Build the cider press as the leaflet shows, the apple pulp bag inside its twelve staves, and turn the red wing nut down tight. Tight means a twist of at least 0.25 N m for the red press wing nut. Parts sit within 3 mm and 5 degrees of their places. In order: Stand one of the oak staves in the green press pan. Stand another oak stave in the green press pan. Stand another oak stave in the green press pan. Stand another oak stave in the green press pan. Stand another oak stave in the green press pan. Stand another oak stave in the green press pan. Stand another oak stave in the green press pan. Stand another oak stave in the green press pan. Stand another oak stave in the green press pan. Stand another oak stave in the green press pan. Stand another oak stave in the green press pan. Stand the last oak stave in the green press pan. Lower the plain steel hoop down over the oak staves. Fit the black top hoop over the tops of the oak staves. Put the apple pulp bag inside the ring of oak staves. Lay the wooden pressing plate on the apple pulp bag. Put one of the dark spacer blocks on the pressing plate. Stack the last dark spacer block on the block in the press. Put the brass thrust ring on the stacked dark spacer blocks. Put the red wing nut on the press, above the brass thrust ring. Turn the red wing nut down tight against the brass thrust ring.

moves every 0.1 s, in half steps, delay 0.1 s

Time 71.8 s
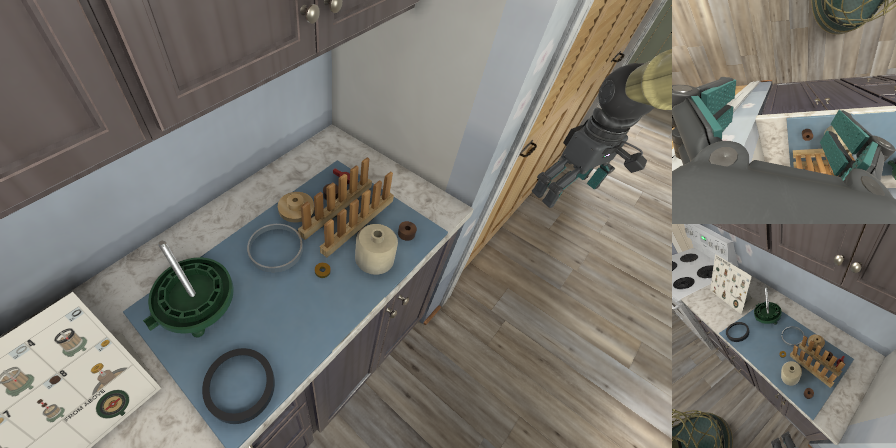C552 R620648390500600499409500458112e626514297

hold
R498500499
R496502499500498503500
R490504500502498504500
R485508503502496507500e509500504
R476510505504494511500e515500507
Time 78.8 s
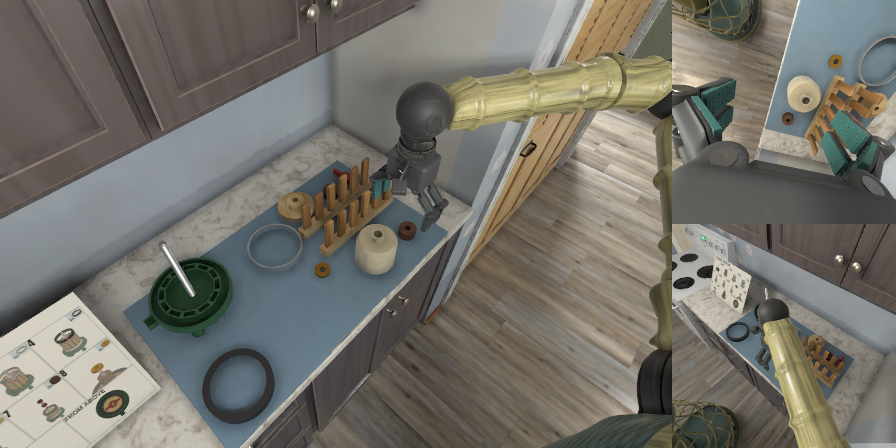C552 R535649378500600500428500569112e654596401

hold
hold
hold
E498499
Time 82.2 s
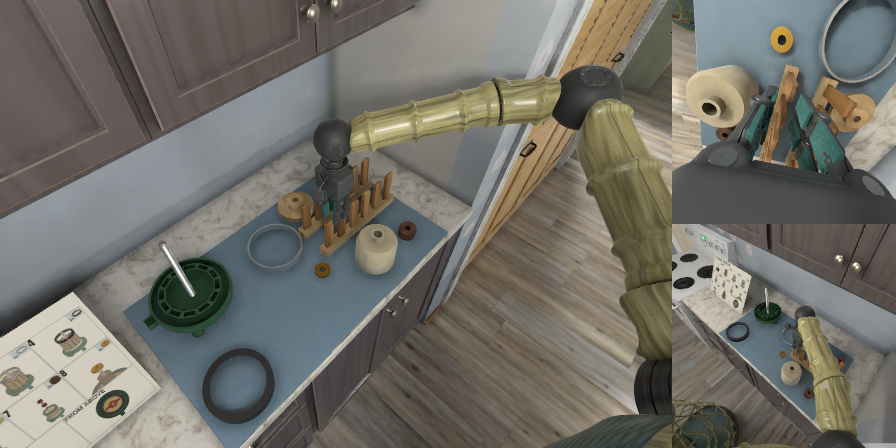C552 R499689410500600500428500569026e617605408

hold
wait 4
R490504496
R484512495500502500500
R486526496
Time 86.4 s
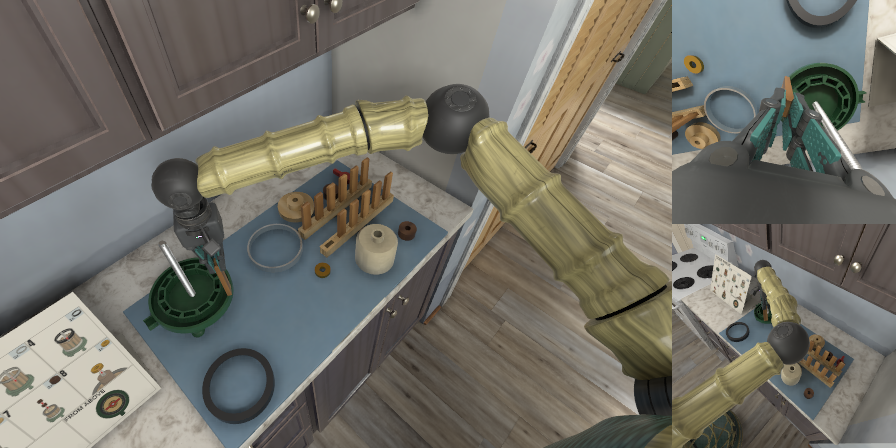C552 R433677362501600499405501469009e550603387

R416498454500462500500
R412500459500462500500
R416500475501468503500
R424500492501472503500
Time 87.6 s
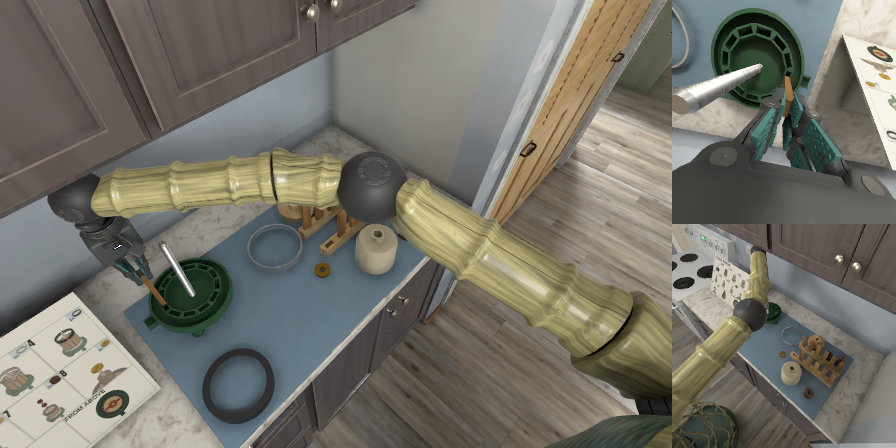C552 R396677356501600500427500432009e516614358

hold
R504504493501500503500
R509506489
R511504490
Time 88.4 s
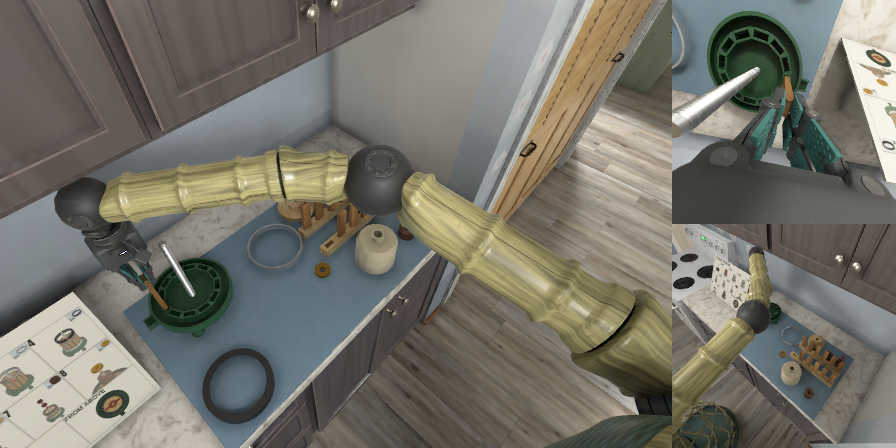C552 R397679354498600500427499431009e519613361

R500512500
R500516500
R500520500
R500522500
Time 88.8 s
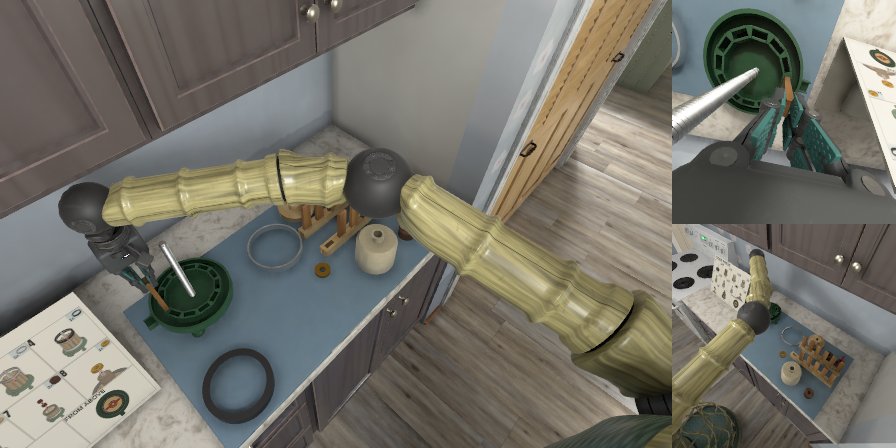C552 R397682354498600500427499431009e519615361

R500518500
R500512500
hold
R499504497
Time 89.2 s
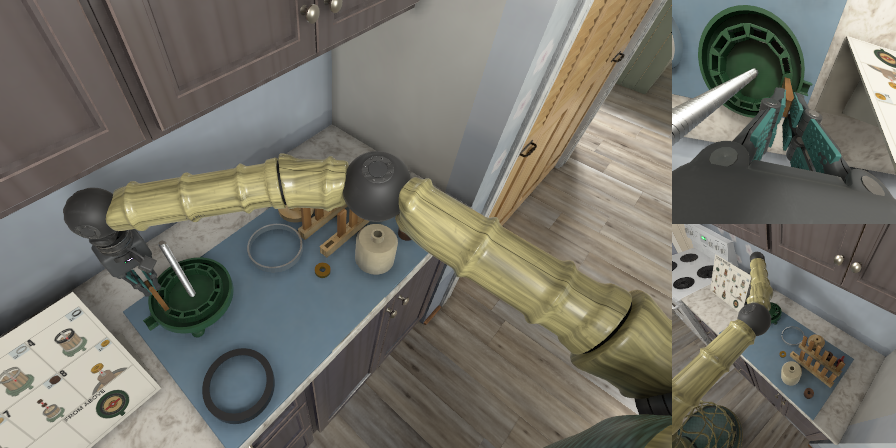C552 R397685354498600500427499431009e518617361

hold
hold
R500504500
R500504500500500500517
hold
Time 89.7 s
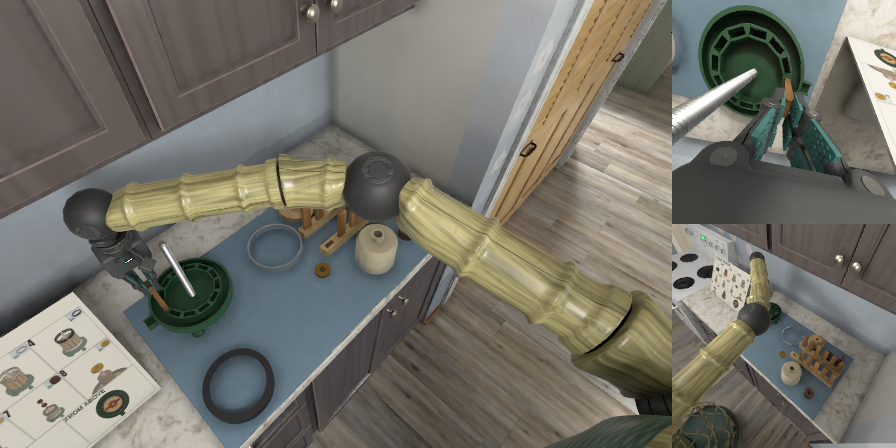C552 R397685354498600500427499431009e518616361

hold
hold
hold
hold
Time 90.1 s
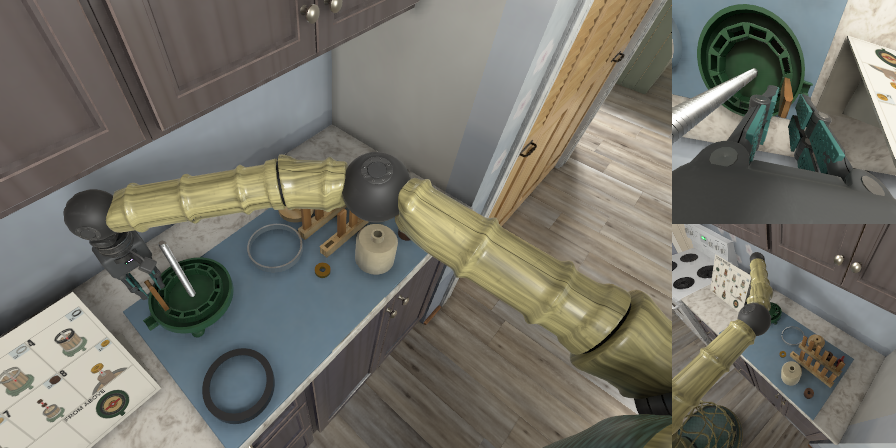C552 R397686354499600500427499431026e518617361

hold
hold
Re501512503
Re503526507
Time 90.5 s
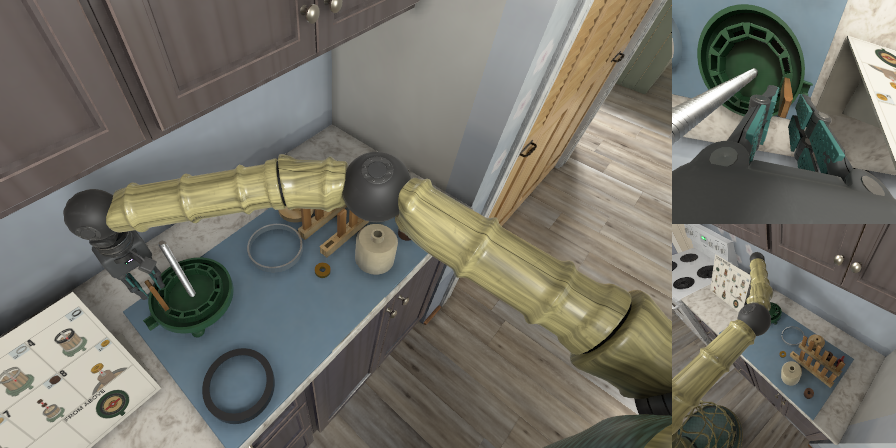C552 R397686354499600500427499431026e518617361

Re500540507
Re503540507
Re498540503
Re499532502
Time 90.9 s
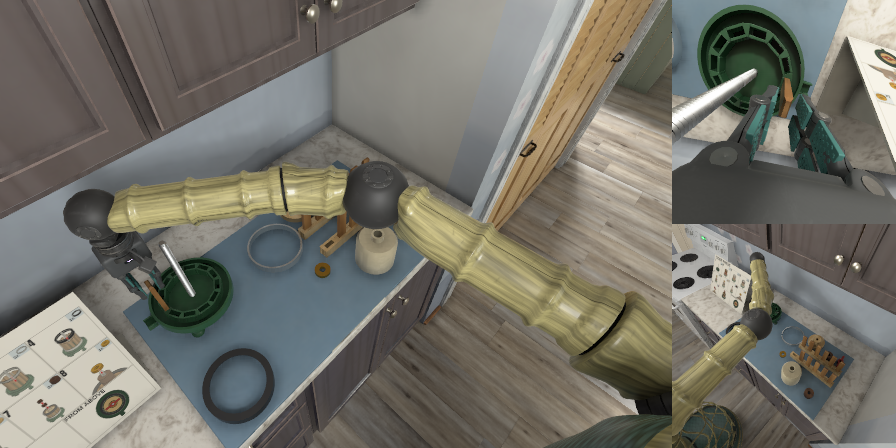C552 R397686354499600500427499431026e519624362

hold
hold
hold
hold
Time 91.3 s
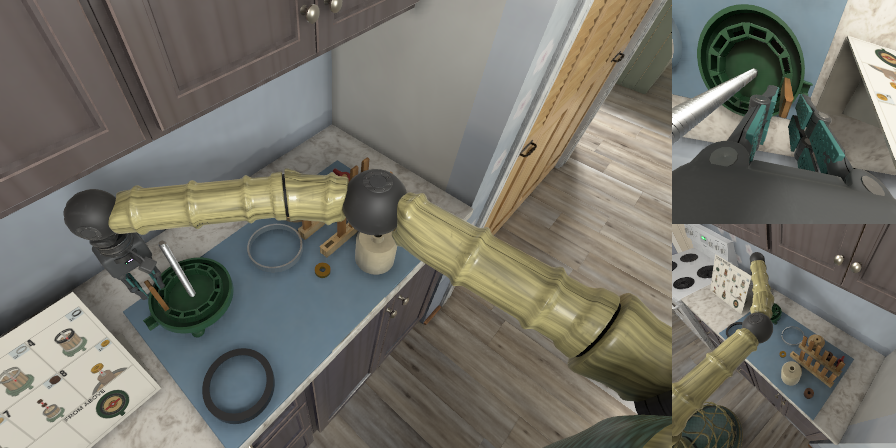C552 R397686354499600500427499431026e519628363

R499484497
R498470499
R499462502500502500500
R498464503500504500500
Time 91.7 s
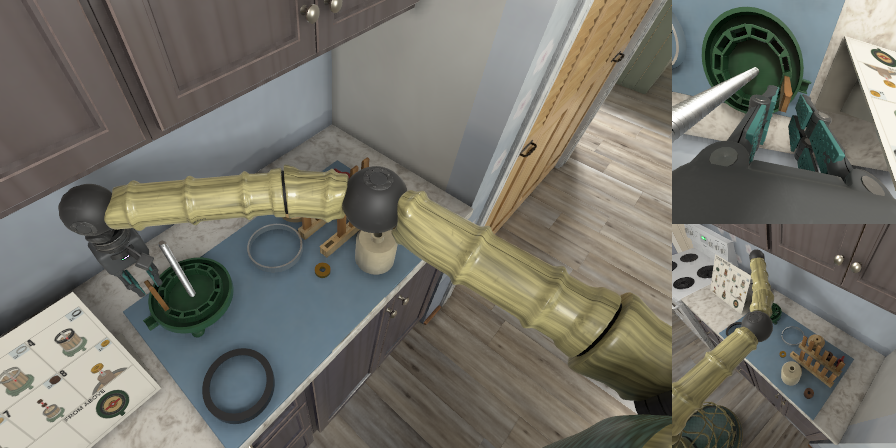C552 R397682354499600500427499431026e519626362

R489476514500510500500
R483490530500520500500
R485500550500528500500
R493500564500532500500
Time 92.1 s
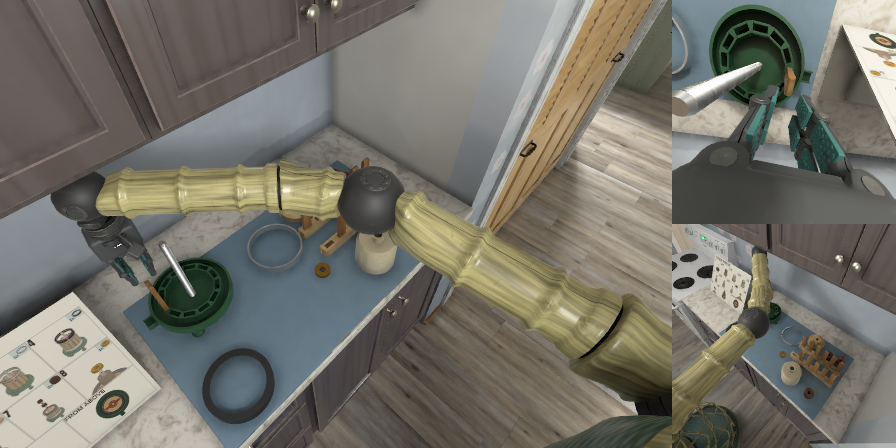C552 R395677357499600500422499438026e517624360

R512500571502536501500
R528498572502536501500
R546498569502536501500
R560500562500534500500
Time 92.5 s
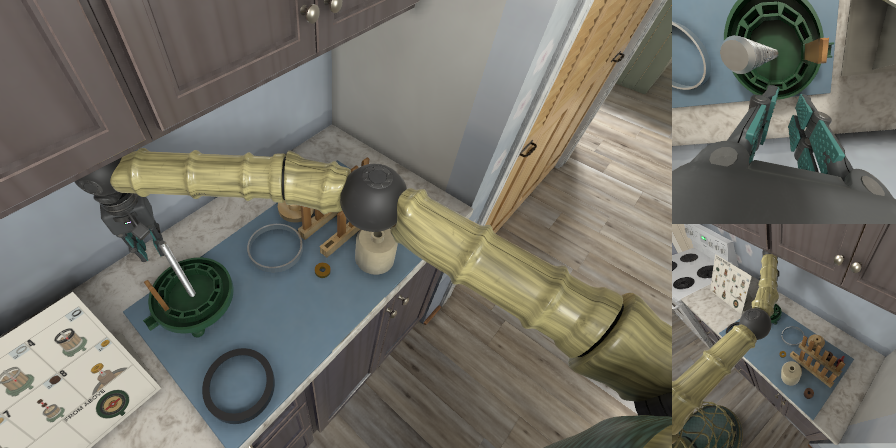C552 R398677374499600500407499463026e518624361

R573500560500534500500e570506577
R581500559500536500500
R586504555498536499500
R588508551498534499500
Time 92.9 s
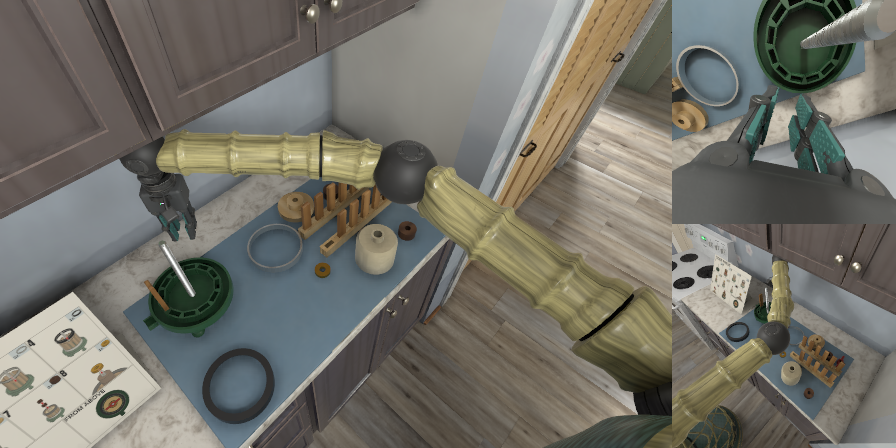C552 R414678387499600501401499489026e533624378

R588512551498534499500
R589516550498534499500
R589518550498534499500
R588518548498534499500e584512546
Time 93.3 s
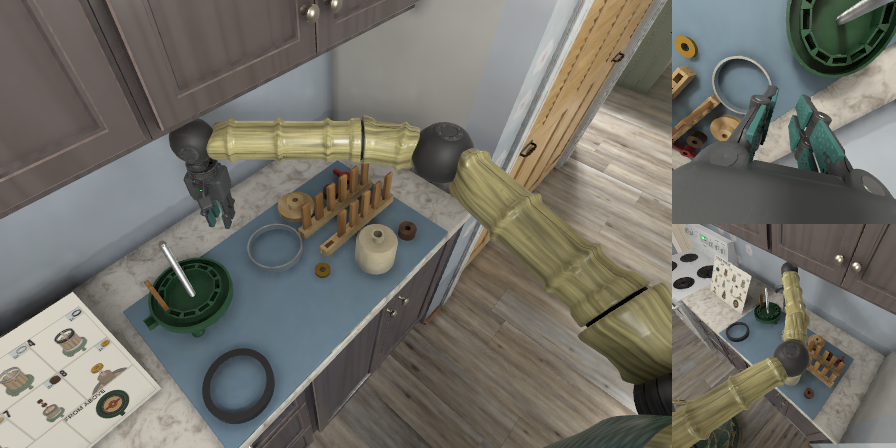C552 R433681398499600501401499515026e552625392

R589516547498534499500e586518543
R589516547499532497500
R589516550499532497500
R589520547498532499500
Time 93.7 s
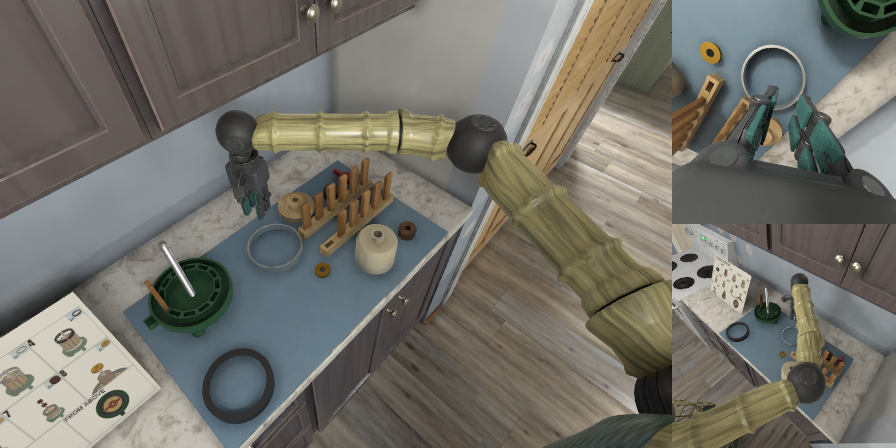C552 R453684409500600501408499539026e571627401

R589516547500534500500
R587516546500532500500
R576514541498528499500e575510517
R564512533498524499500e561514512
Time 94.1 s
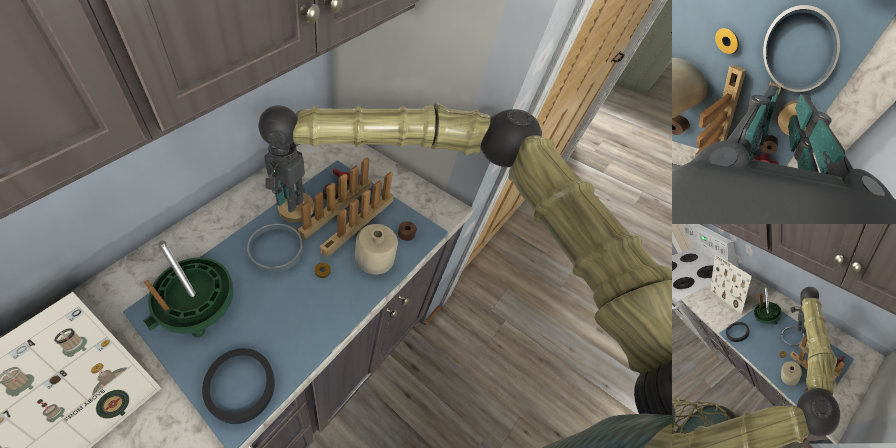C552 R470688419499600501419499558026e590628408

R544506523498518499500
R526502512500510500500
R511502505501504498500
hold
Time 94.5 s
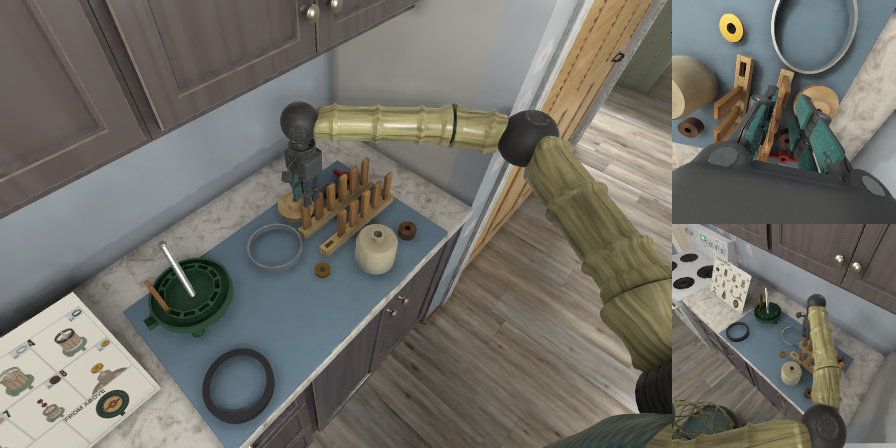C552 R480690425499600500428500569026e600630409

hold
hold
hold
R499508497
R499518497
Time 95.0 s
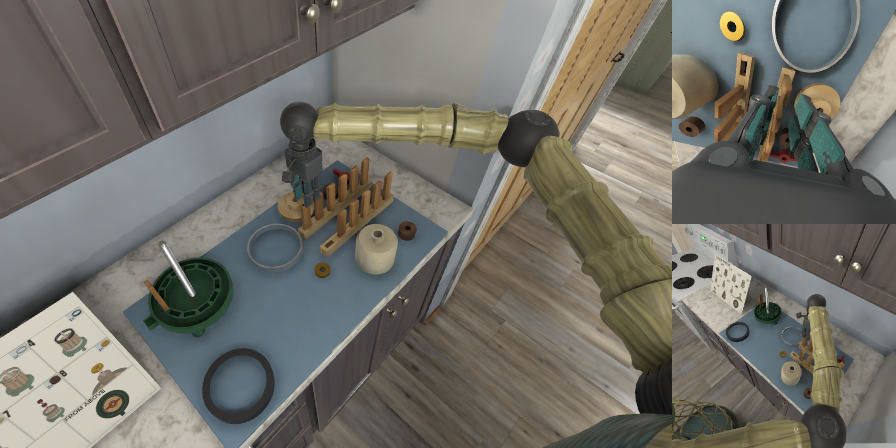C552 R481690425500600500428500569026e600630409

R499528497
R498532499
R498528499
R498516499
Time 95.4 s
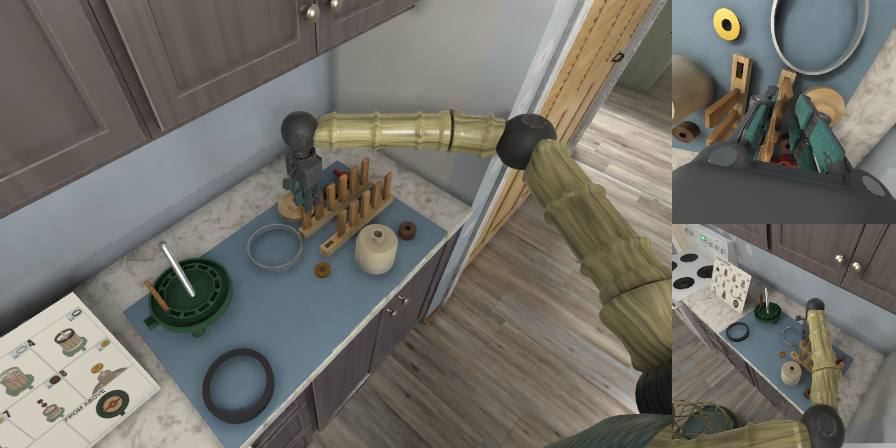C552 R480695424500600500428500569026e600632409

R499506497
hold
R501500498500500500474
hold
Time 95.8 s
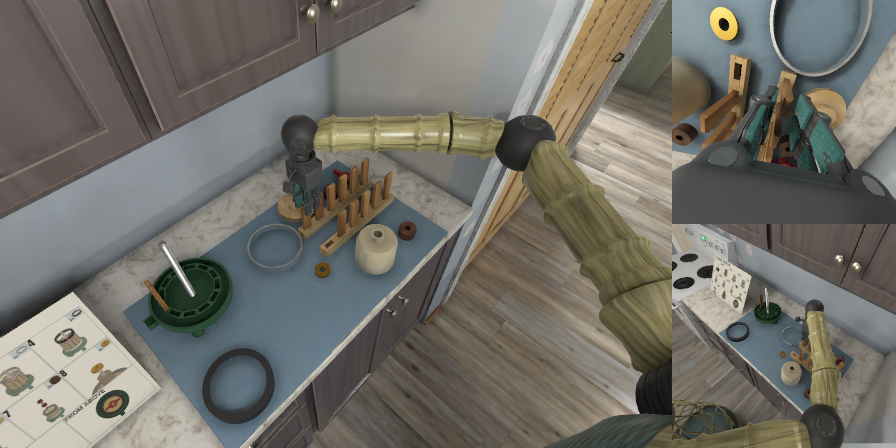C552 R480698424500600500428500569026e600633409

hold
hold
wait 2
R500482500
R498464499
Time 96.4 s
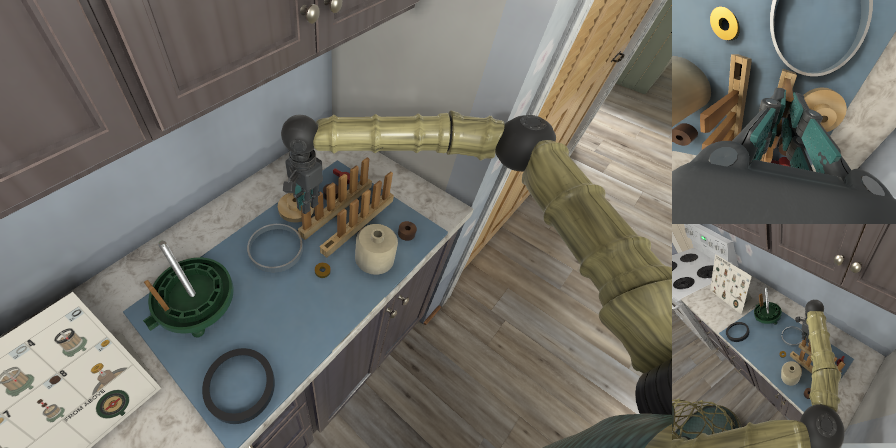C552 R480698424500600500428500569009e600633409

R497448498
R493440493500498500500
R475444484500492500500e479482496
R452454474500486500500e453486492
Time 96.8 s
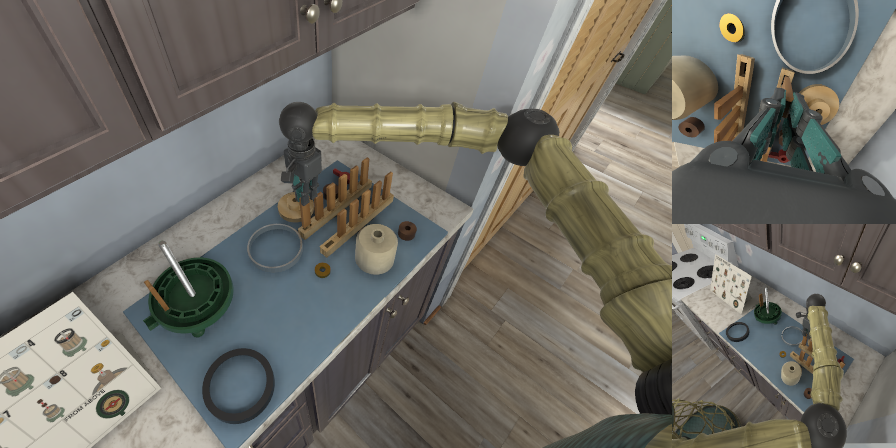C552 R480688424500600500428500569009e600628409

R428464464500478500500e433488486
R413468454501472498500
R408480451501470498500
R405490449500470500500
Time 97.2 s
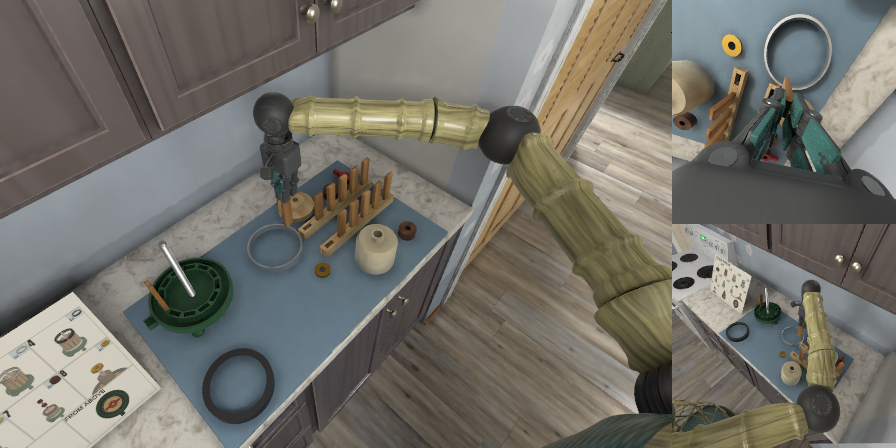C552 R468680418500600499419500559009e586625406

R404496449501470503500
R406498450502470501500
R407500448502470501500e408506458
R404498446502470501500
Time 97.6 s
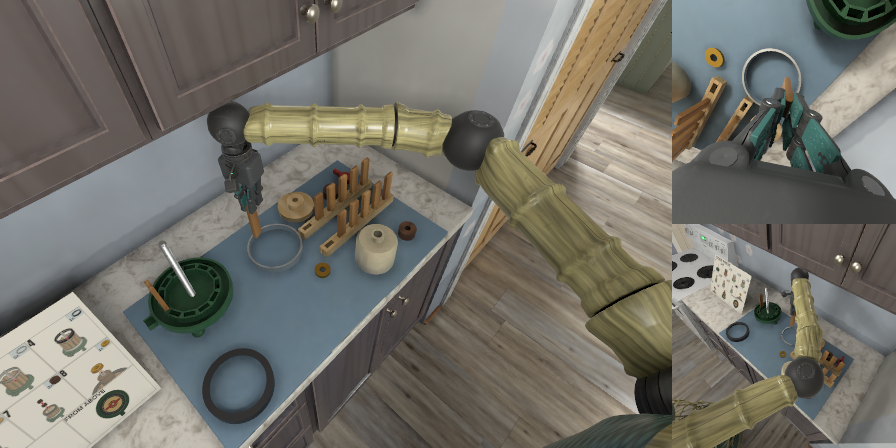C552 R445678406501600500407501537009e566624399

R406500447501470503500
R406498447499468502500
R407500448500468500500
R407500446502470501500
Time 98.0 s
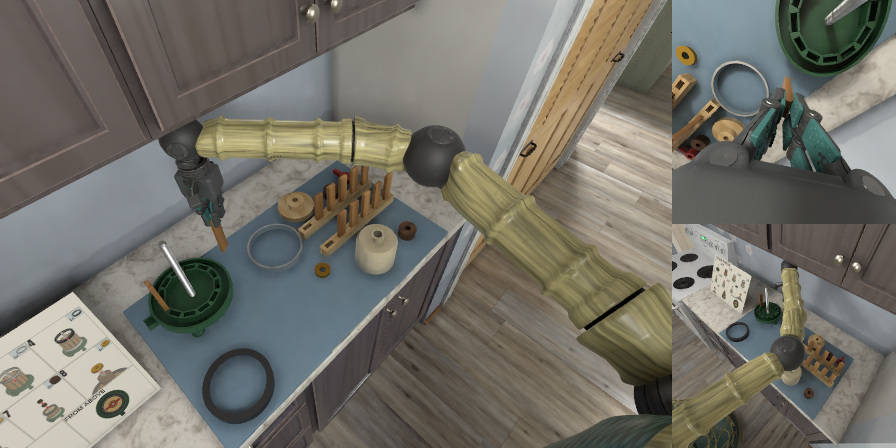C552 R425678395501600499401501514009e545624387

R406498443502470501500
R412498442502470501500
R422498436503472502500
R435500435502474504500
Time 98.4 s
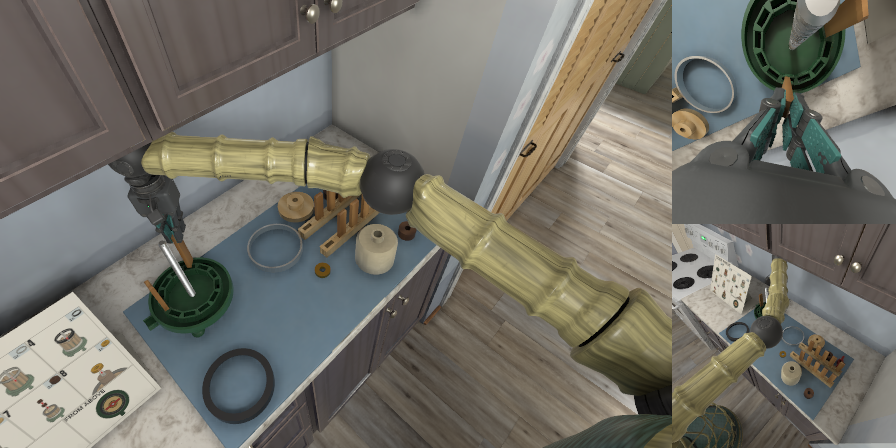C552 R405678382501600499400501491009e524624369

R454498438501484503500
R472498444500492500500
R486498458
R493498470
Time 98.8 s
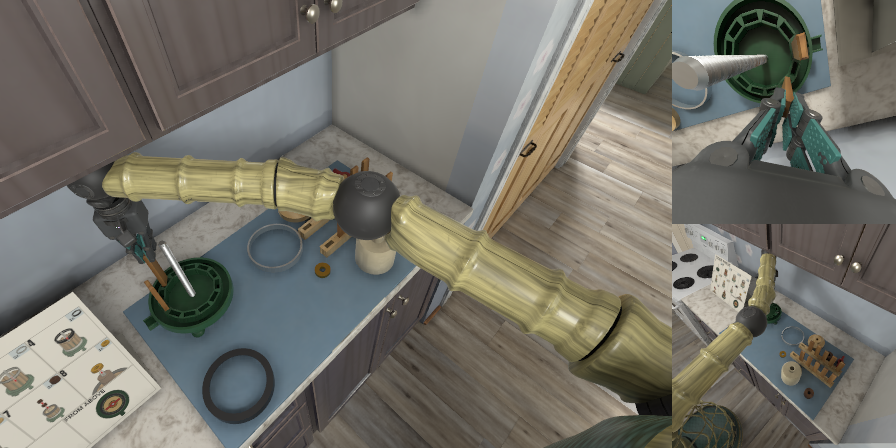C552 R394678369500600500402500478009e514624356

R498498485
R500500496
hold
hold
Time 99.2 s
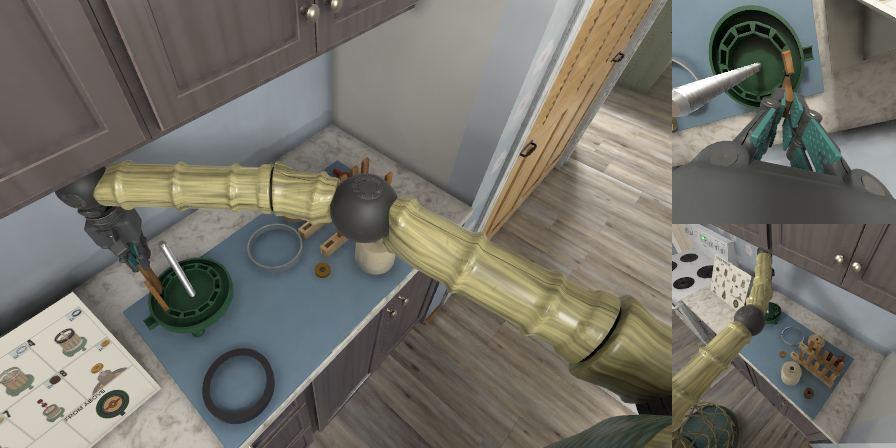C552 R393678365500600500403500478009e513624356

hold
R503500492
R504502486
R504502486
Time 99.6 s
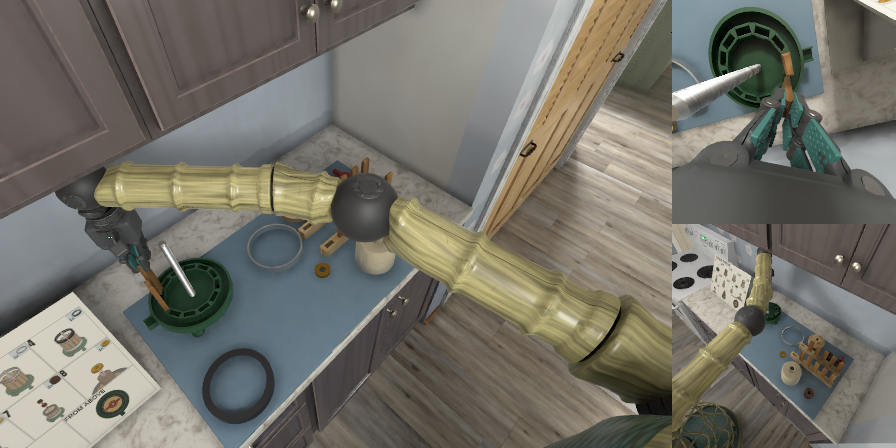C552 R394678364500600500403500478009e514624356

R504500490
R500502496
R499506497
R499510497
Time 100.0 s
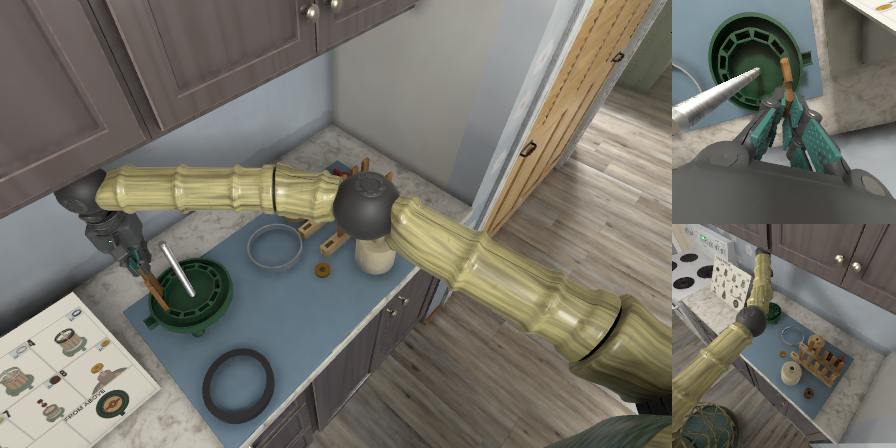C552 R394679362500600500403500478009e515624357

R500512500
R500516500
R501522498
R501522498
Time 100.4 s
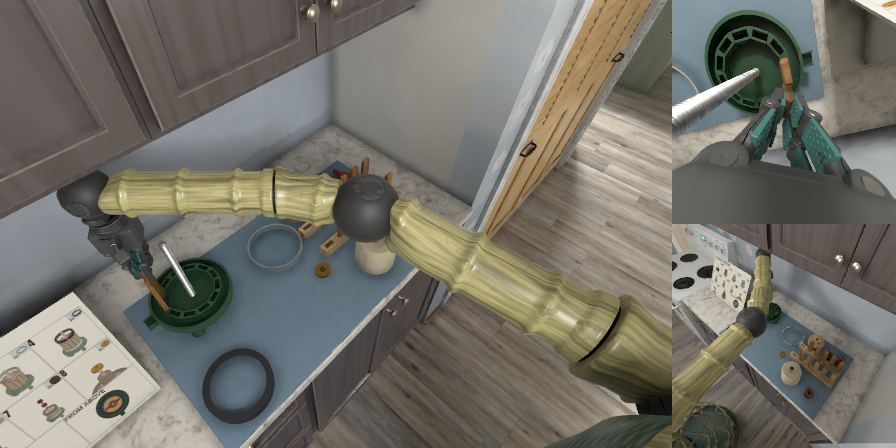C552 R394682362500600500403500478009e514626357

R500518500
R500512500
hold
hold
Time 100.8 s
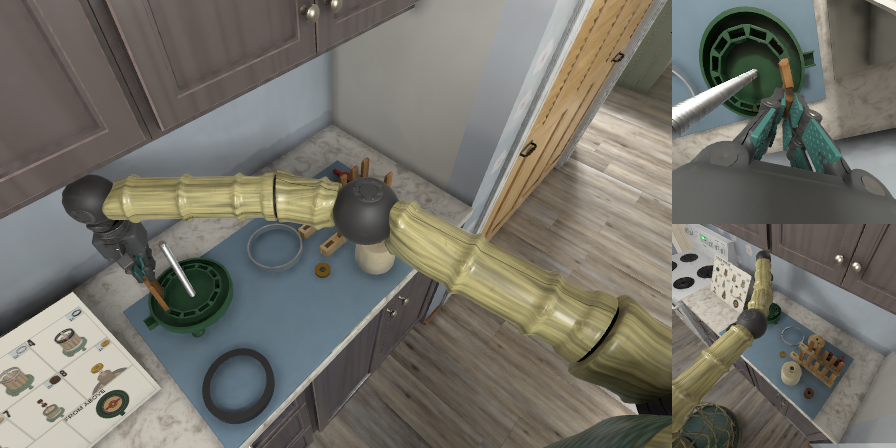C552 R394685362500600500403500478009e514628357

R500502500500500500517
hold
hold
hold
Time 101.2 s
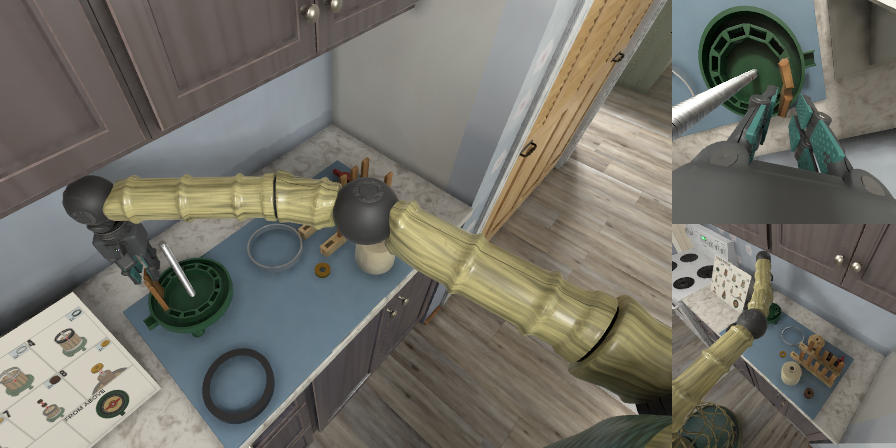C552 R394686362500600500403500478026e515628357

R501490498
R499476497
R500466500
R501462503500502500500
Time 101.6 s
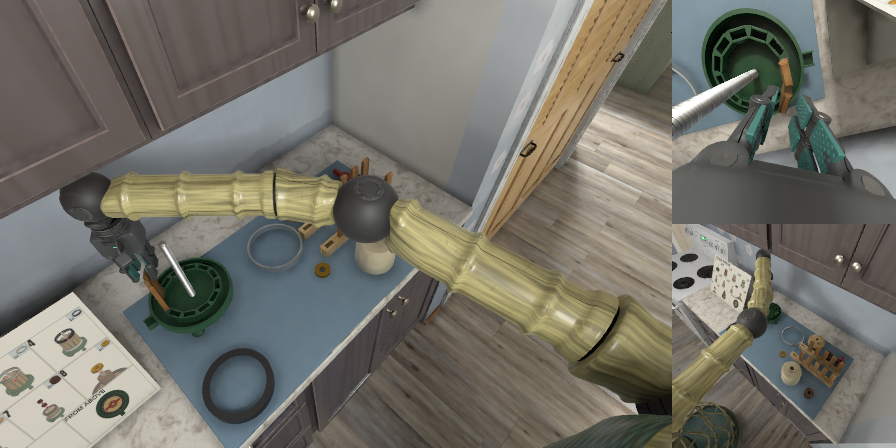C552 R394683362500600500403500478026e515626357

R502470520500506500500
R504484543500512500500
R520496562500520500500
R545500571500526500500e543504556
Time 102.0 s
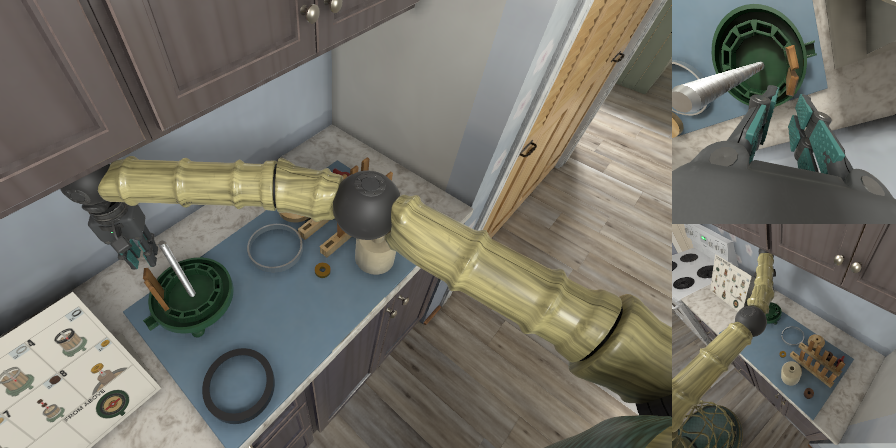C552 R394678366500600500402500482026e515623357

R569498570502526501500e570506584
R584498562502526501500
R589500550500524500500
R592502542498522499500
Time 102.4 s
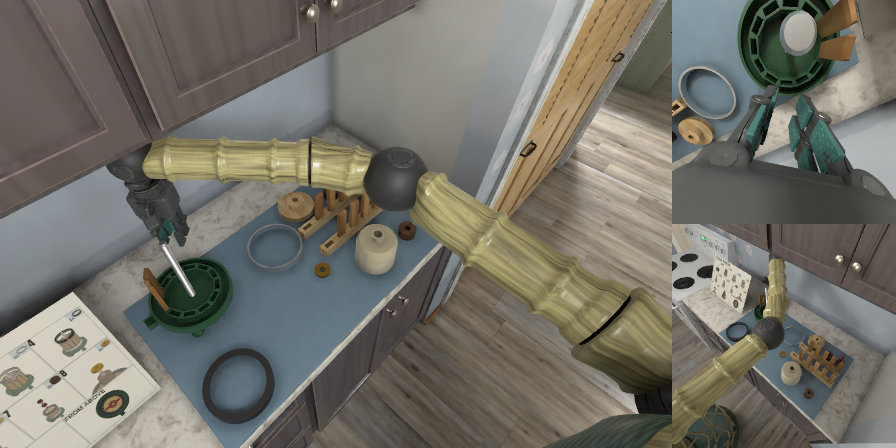C552 R410678383500600501400500504026e528624373

R594504538498522499500
R597508538498522499500
R598512536498520499500
R596514535498520499500
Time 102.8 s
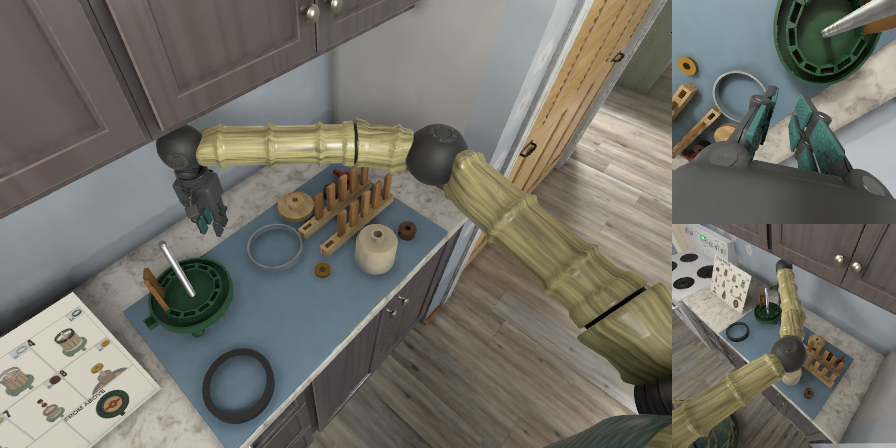C552 R428679390500600501402499519026e549624390

R596514532498522499500e597512549
R596514532498522499500e595516544
R597514533498520499500
R597516533499520497500
